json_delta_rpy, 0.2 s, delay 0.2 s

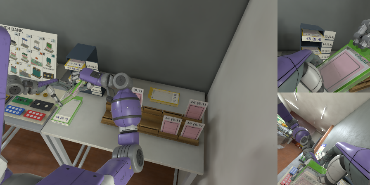R 526 50 253, 4 69 -73, 4 73 69, 23, tips 15 28 124, 23 66 125, 6 66 125, -10 40 65. L 532 133 153, -1 -70 -72, -100 3 -3, 90, tips 15 7 124, 22 -97 126, 3 -97 126, -13 -97 122. Base. Camera -6 -326 857, 68 13 -72, 23 -97 5

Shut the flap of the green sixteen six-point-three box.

{"right": {"position": {"x": -0.8, "y": -10.9, "z": -5.1}, "grip": 0.25}, "left": {"grip": 0.78}}
